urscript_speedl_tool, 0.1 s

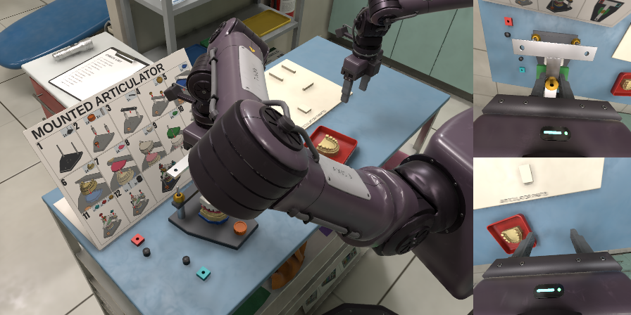R 336 673 914, 0 100 0, 74 0 67, 73. L -38 597 561, 0 100 0, 61 0 79, 26. Base. Camera 791, 1 72 70, 100 -1 0

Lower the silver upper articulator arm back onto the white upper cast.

speedl(in_tool([0.002, 0.016, 0.005, 0.00, 0.00, 0.00]), a=5) # right
rq_move(86) # right
speedl(in_tool([-0.001, 0.016, -0.003, 0.00, 0.00, 0.00]), a=5) # left
rq_move(255) # left
set_base([0.000, 0.000, 0.00])
